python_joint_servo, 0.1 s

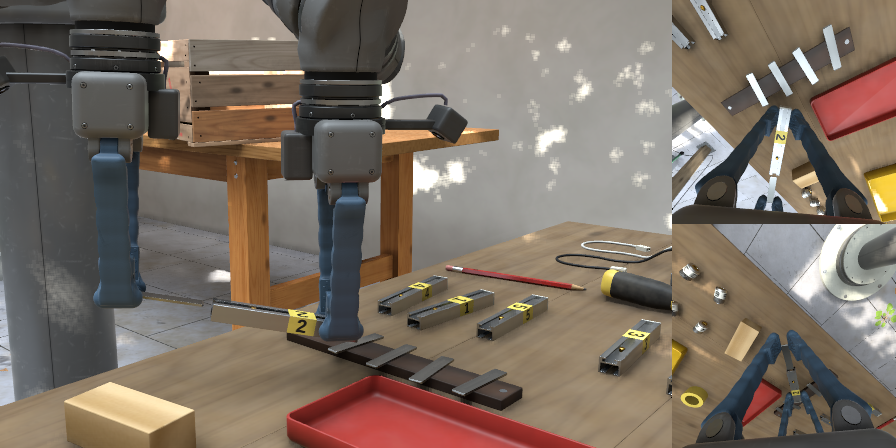R joints 64 6 -74 68 98 -115 22, 573 8 807, -1 -4 -100, -96 27 0, 10. L joints 49 17 -45 68 85 -121 -32, 616 173 772, -1 -1 -100, 97 -26 0, 17. Camera 1162 -73 971, -89 40 -20, 41 91 -1
right.servo_j([1.117, 0.102, -1.288, 1.183, 1.718, -2.007, 0.379])
right.gripper.move(0.010)
left.servo_j([0.851, 0.305, -0.777, 1.195, 1.482, -2.114, -0.559])
left.gripper.move(0.017)

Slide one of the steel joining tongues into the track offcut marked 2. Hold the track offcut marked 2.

right.servo_j([1.114, 0.103, -1.289, 1.194, 1.704, -1.998, 0.383])
right.gripper.move(0.000)
left.servo_j([0.851, 0.305, -0.777, 1.195, 1.483, -2.114, -0.559])
left.gripper.move(0.000)
